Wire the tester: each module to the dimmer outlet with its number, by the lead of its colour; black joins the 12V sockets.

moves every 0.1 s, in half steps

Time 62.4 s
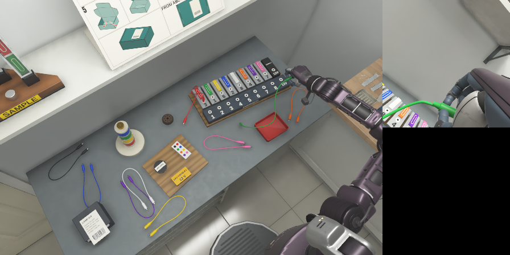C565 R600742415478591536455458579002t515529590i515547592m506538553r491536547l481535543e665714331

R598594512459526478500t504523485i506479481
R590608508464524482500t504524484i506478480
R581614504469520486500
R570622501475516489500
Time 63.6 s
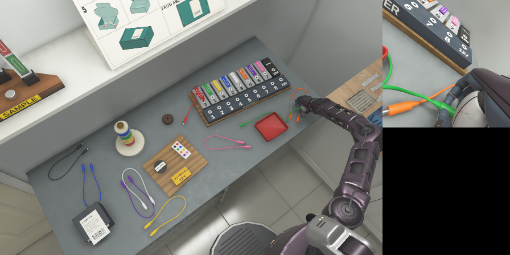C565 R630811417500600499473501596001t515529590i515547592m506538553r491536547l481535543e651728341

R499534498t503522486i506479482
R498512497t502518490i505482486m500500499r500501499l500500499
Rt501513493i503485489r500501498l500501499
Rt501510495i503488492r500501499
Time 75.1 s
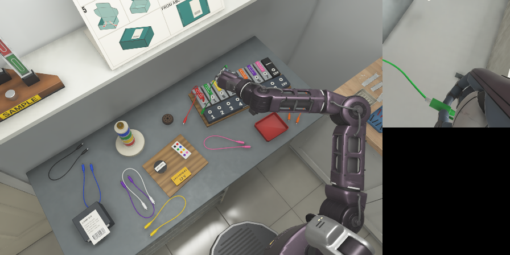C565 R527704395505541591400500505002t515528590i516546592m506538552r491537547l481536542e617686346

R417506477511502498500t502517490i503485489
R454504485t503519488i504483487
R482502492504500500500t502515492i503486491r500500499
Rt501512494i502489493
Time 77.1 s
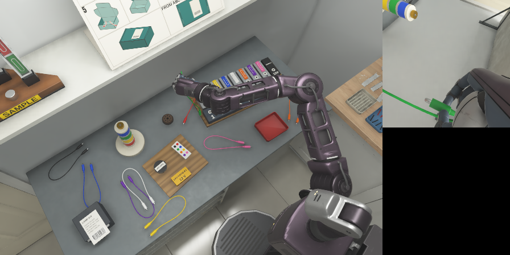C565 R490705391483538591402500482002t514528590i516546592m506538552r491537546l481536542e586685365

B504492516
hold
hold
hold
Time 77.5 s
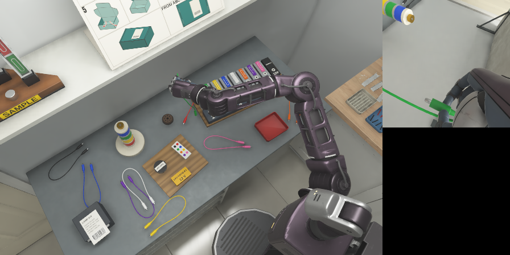C565 R488704389482537591402500480002t514528590i516546592m506538552r491537546l481536542e584685367

hold
hold
hold
hold
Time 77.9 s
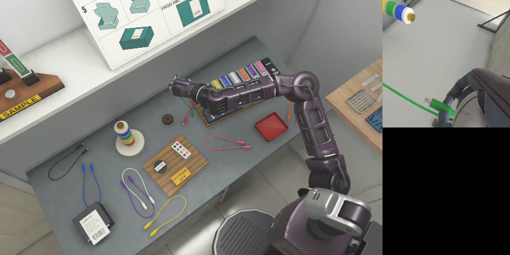C565 R488705390482537591402500480002t514528590i516546592m506538552r491537546l481536542e584685367

hold
hold
hold
hold
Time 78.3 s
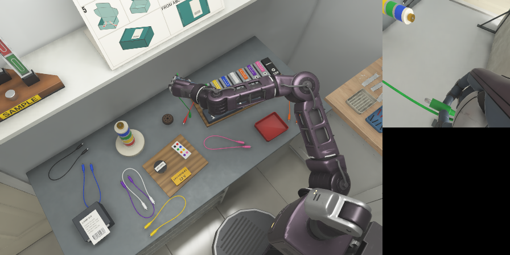C565 R488705390482537591402500480002t514528590i516546592m506538552r491537546l481536542e584685367

hold
R501498497t502513494r500500501l500499501
hold
hold
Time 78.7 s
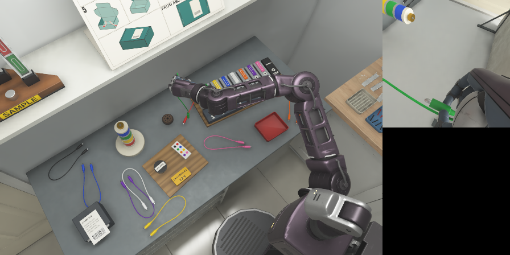C565 R488705390482537591402500480002t514528590i516546592m506538552r491537547l481535543e584685367

hold
hold
hold
hold
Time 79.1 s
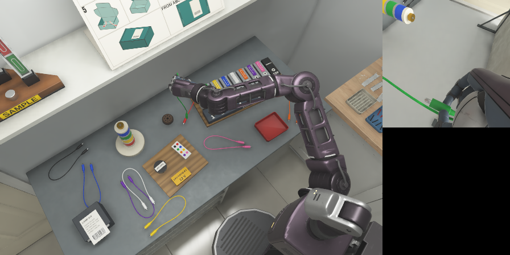C565 R488705390482537591402500480002t514528590i516546592m506538552r491537547l481535543e584685367

hold
hold
hold
hold
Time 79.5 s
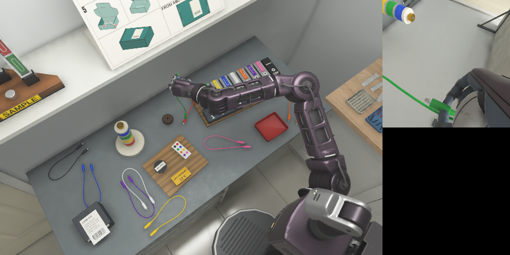C565 R488705390482537591402500480002t514528590i516546592m506538552r491537547l481535543e584685367

hold
hold
hold
hold
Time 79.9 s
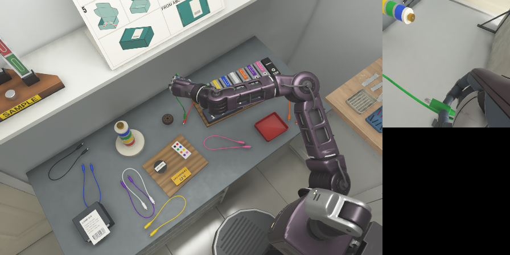C565 R488705390482537591402500480002t514528590i516546592m506538552r491537547l481535543e584685367

hold
hold
hold
R495508507
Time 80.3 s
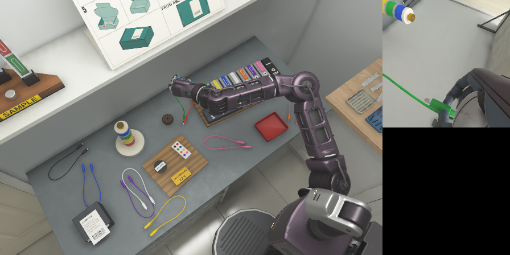C565 R488705390482537591402500480002t514528590i516546592m506538552r491537547l481535543e584685367

R489520520
R475540545
R463556568
R454572585t503513493
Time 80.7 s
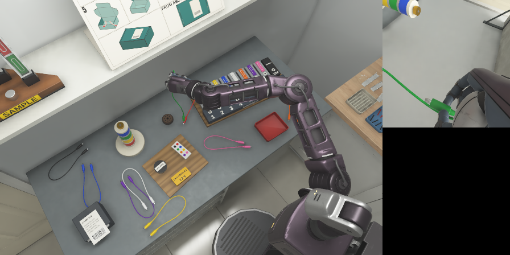C565 R483713400482538591402500480002t515528590i516546592m506538552r491537547l481535543e581690368

R453578590t504515492i503487492
R464578586t503518490i503485490
R481576578t503520488i504483488e472552500
R518576563t503522486i505481486
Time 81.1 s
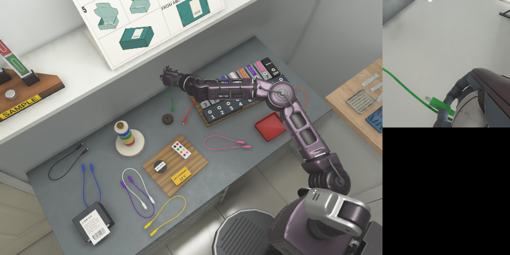C565 R477728416482538591402500480001t516529590i516546592m506538552r491537547l481535543e573701369

R554578549t503524484i505479483
R587582537t503523484
R602588531t502519488i504483487m500500499r500500499l501501499
R605594529t502514492i503487492r500500498l500501499
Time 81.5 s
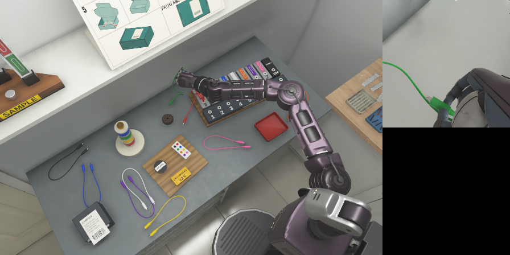C565 R493744424482537591402500480001t516529590i516547592m506538552r491537547l481535542e585710375

R604600527t501511493i502489493r500500499
R602600528
R604602527m500500501
R598600526
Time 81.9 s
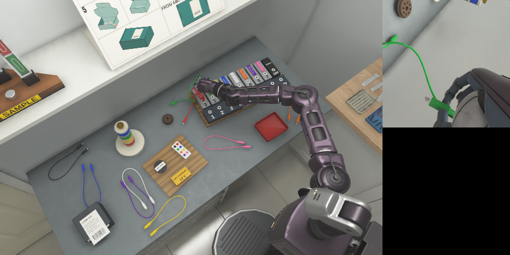C565 R512763430482537591402500480002t516528590i517546592m506538552r491537546l481536542e602723378

R589604525e561560494
R562604519
R538604513
R515596505
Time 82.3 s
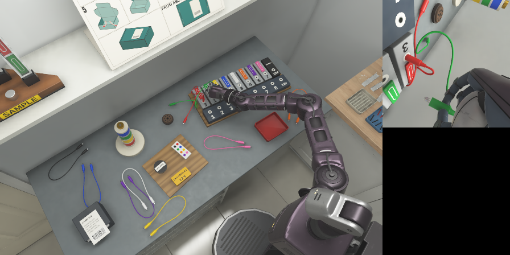C565 R523780433482537591402500480002t516528590i517546592m506538552r491537546l481536542e610735377

R505582501
R500556500
R501534497
hold
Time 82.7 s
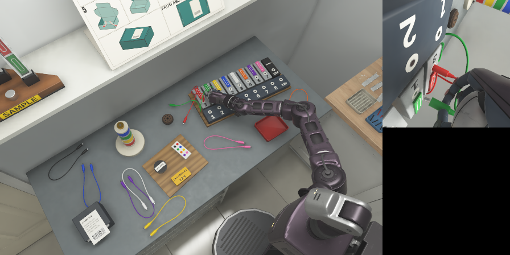C565 R523793434482537591402500480002t516528590i517546592m506538552r491537546l481536542e608744374

R500502496
R499498498
hold
hold
R497502499
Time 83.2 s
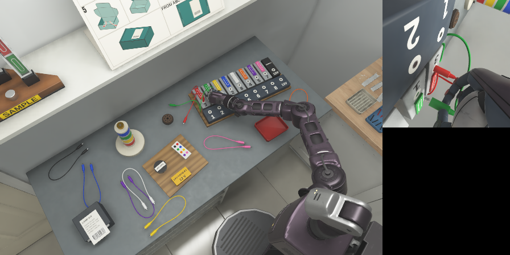C565 R523793434482537591402500480002t516528590i517546592m506538552r491537546l481536542e608745374

R497506502
R497512499
R499512498
R501510497
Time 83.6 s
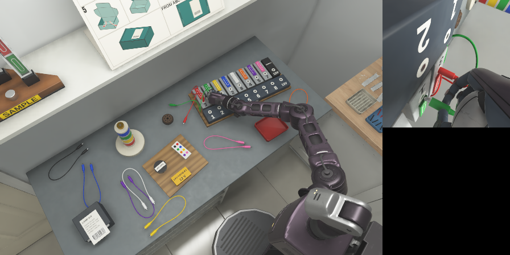C565 R523796435482537591402500480002t516528590i517546592m506538552r491537546l481536542e607747373

R499506498
R499504498
R498504497
R500504496
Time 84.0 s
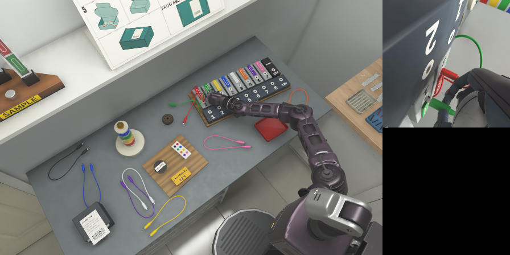C565 R523797435482537591402500480002t515528590i517546592m506538552r491537546l481536542e606748373

hold
Rt503515492i501486491r500500501l501499501
Rt503517491i502484489
Rt504520489i503482487
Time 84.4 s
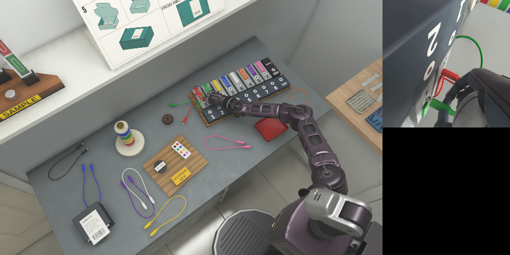C565 R523797435482537591402500480002t515528590i516546592m506538552r492536547l482535543e606748373

R501502497t504523485i504480484
R504506495t505525483i506479482
R507510496
R507514496
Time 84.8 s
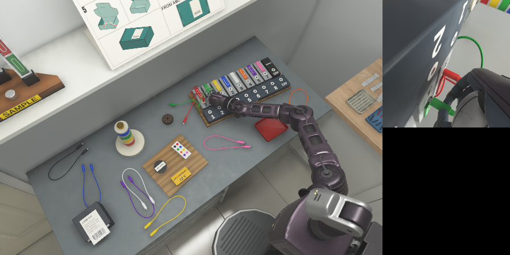C565 R524798434482537591402500480001t516529590i516546592m506538552r492536547l482535543e607749372

R505516497
R505520497
R505522497
R506526499
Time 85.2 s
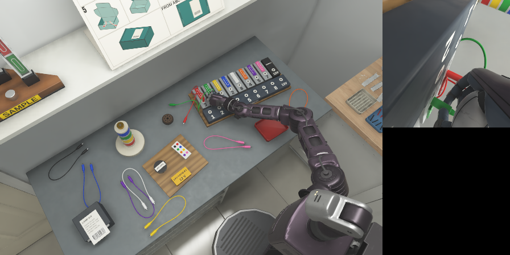C565 R524799434481537591402499480000t516530590i515547592m506538552r492536547l482535543e607751372

R505522501
Rt503523484i506477481
R504516500
R503510501
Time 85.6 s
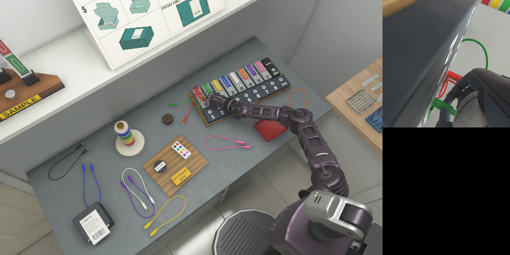C565 R524800434481537591402499480000t514530589i515548592m506538552r492536547l482535543e606751371

R502504499t502512493i503486491
R500498500t501500500i500499500
R500494500t501498500i500502500
R500494500t500496500i499503500
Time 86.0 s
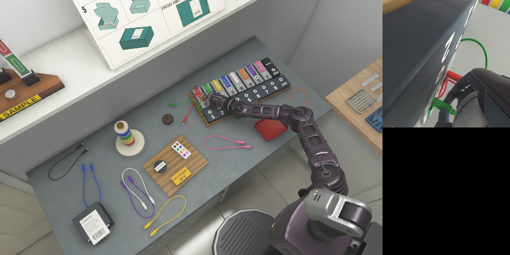C565 R524799434482538591402500480003t515528590i515550592m506538552r492536547l482535543e607750372

R500490500t499492501i499508499m500499502r500500501l500500501
R500484500t499492501i499508499m500499505r500498505l501498502
R499476498t500497500m500500506r500499503l500498504
R499470498i500501500m500500505r500498505l500499503
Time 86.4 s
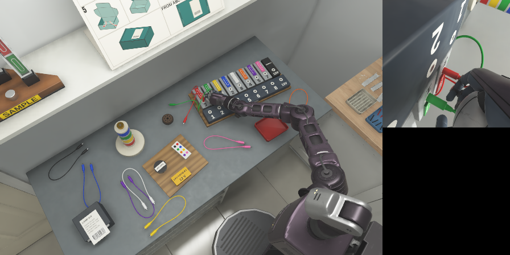C565 R524796435482537591402500480014t514522590i514558591m506537558r492535551l482533546e608748373

R499472498i500499500m500500505r500499504l500500502
Rr500499504l501500501
Rt500500501i500499500r500500502l501500501
Rl500500501
Rl500500501
R499496494l500500501
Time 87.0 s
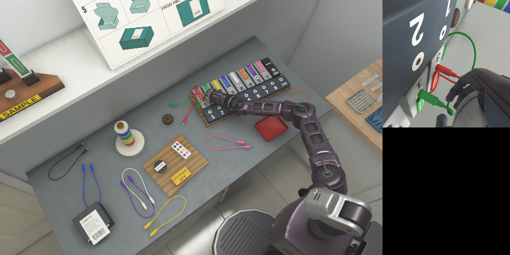C565 R524794435482537591402500480012t514522591i514557592m506537562r492534555l482533548e608746374

R502488483l500500501e507486505
R505474469l500500502e519472509
R509456460e530458512
R509442460
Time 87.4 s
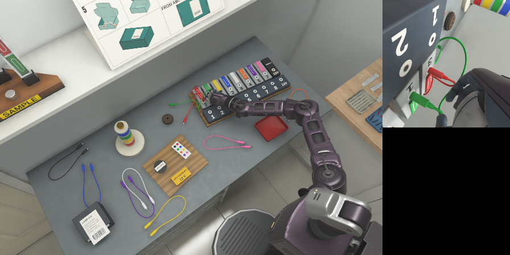C565 R525790430482537591402500480012t514522591i514557592m506537562r492534555l482533550e611741375

R507434473
R502430487
R500402496
R499368498
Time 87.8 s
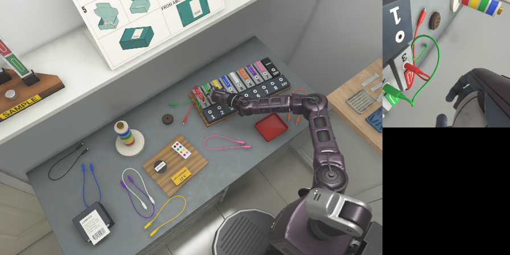C565 R525776427482537591402500480012t514522591i514557592m506537562r492534555l482533550e616732377

R499346498
R501348497
R500382496
R498424497e508456498
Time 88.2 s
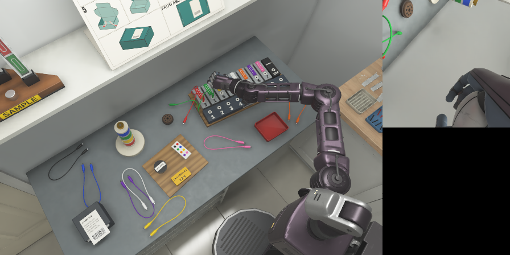C565 R526749427482537591402500480012t514522591i514557592m506537562r492534555l482533550e620719377

R499466498e502474499
hold
hold
hold
hold
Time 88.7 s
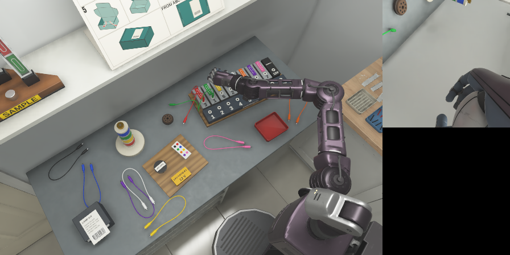C565 R525745427482537591402500480012t514522591i514557592m506537562r492534555l482533550e620715377

B500500503
B502500510
B504501522
B507501535
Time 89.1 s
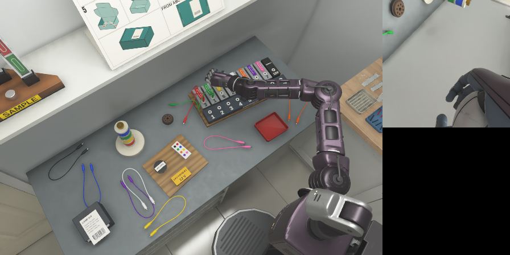C565 R521745425479537590403500477012t514522591i514556592m506537562r492534555l482533550e616715378

R495500499 B508501547
B510501556
B511502565
B513502573
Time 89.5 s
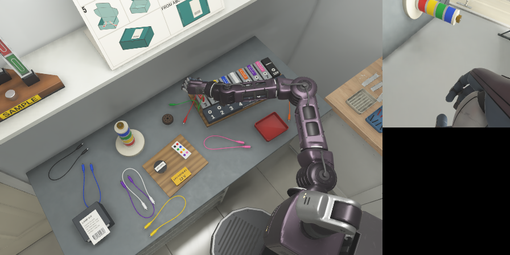C565 R492745414466537586407500463012t514522591i514557592m506537562r492534555l482533550e594715382

B514502577
B515502581
B515503583
B515503584
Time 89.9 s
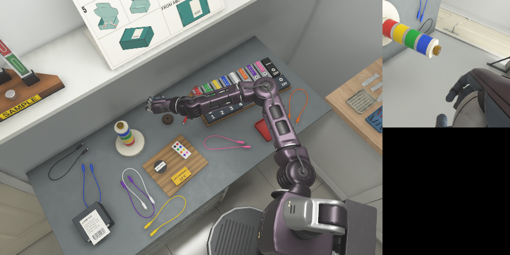C565 R459745394449537578416500445012t514522591i514557592m506537562r492534555l482533550e561715382

B514503581
B513502577
B512502570
B512502564
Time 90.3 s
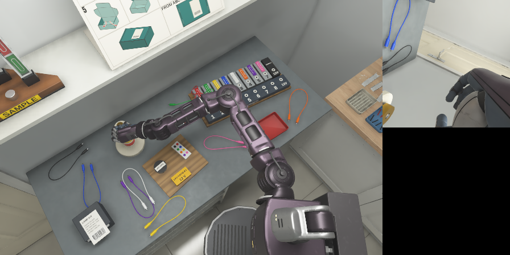C565 R424745359432537563432500426012t514522591i514557592m506537562r492534555l482533550e530715374

B510501555
B508501545
B506501533
B504501521
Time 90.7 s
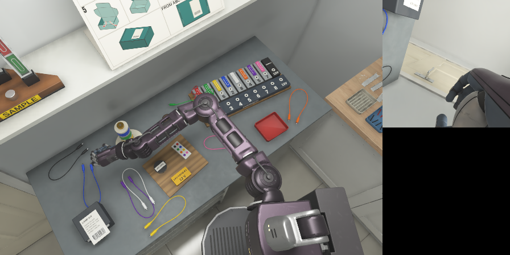C565 R409745337424537553443500418012t514522591i514557592m506537562r492534555l482533550e512715366

B501500509
hold
hold
hold
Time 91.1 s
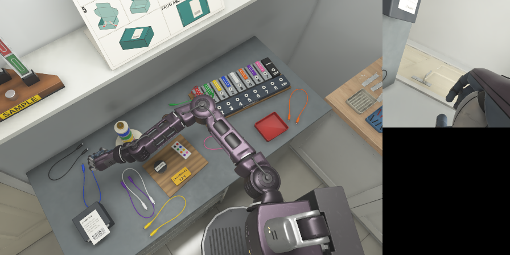C565 R408745334423537552444500417012t514522591i514557592m506537562r492534555l482533550e510715365

hold
hold
hold
hold
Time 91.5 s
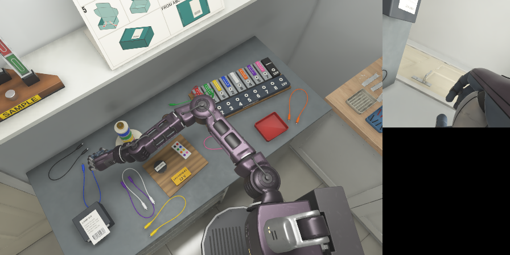C565 R408745334423537552444500417012t514522591i514557592m506537562r492534555l482533550e510715365

R504498500499506498500
R506496503495516496500
R510494508489530490500
R514492515487542486500
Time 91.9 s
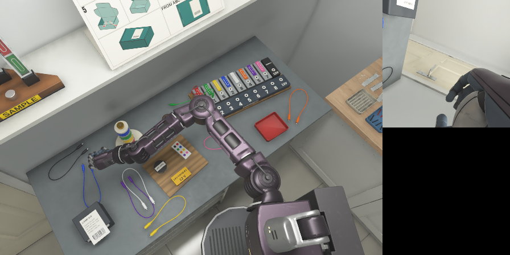C565 R409745336429541557437499422012t514522591i514556592m506537562r492534555l482533550e509715364

R524492525483552482500
R531492537481556483500
R541494550478558485500
R548498562477558488500
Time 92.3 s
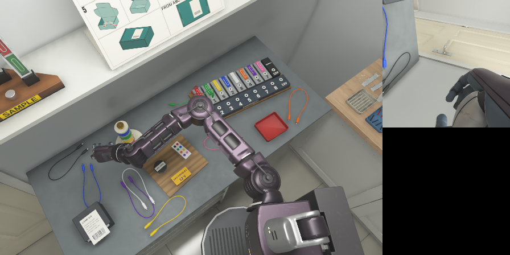C565 R416745344461557572412499453012t514522591i514556592m506537562r492534555l482533550e507713363

R559500574475558489500
R565502583476558491500e527494519
R571506590475560494500e537494524
R575512597475560496500
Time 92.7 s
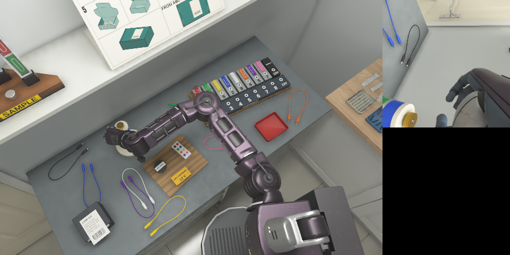C565 R429746360492571570401499489012t514522591i514556592m506537562r492534555l482533550e512712366

R580516601474560499500
R582520605473558502500
R584524608474558503500e564506530
R582530609474558506500e565504527
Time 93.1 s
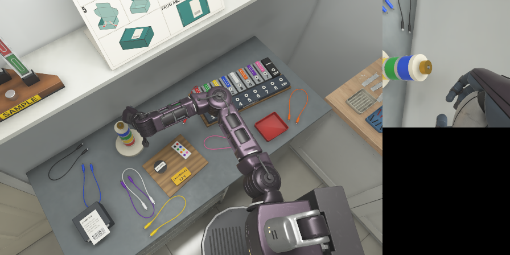C565 R445751380515582555404499527012t514522591i514556592m506537562r492534555l482533550e523714372

R579536607476558510500e560508523
R574544603477558511500e553518520
R561552596478558513500e538518513
R549558587479558515500e523514507
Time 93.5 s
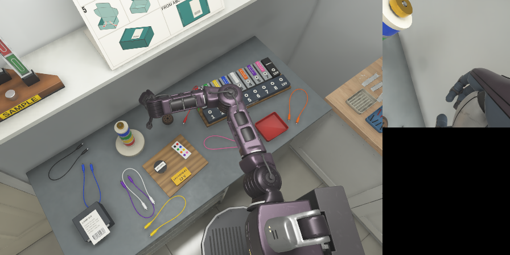C565 R458760399525591533421500561012t514522591i514556592m506537562r492534555l482533550e533716376

R539566579482558517500
R537572571483558519500
R542582568484558521500
R547588565486556524500
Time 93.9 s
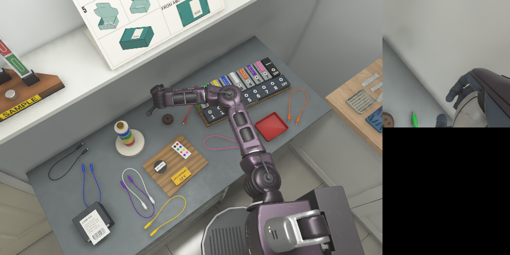C565 R465775412522597513449500586012t514522591i514556592m506537562r492534555l482533550e534718376

R557596562489556525500
R564600558493554523500
R570602552494552522500
R568598546496546521500
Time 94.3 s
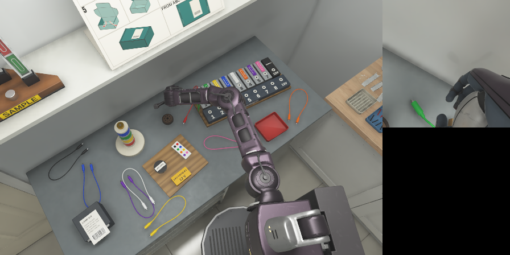C565 R477794423510599502481500598012t514522591i514556592m506537562r492534555l482533550e536722377

R556576532497536518500
R537550520498524513500
R518524508
R507508500501504502500
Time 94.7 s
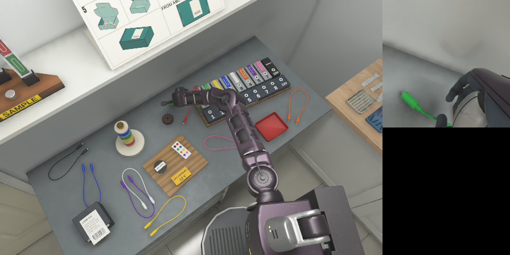C565 R483803427503600500496500600012t514522591i514556592m506537562r492534555l482533550e535724377

hold
hold
hold
R485512497
R467526496499498503500
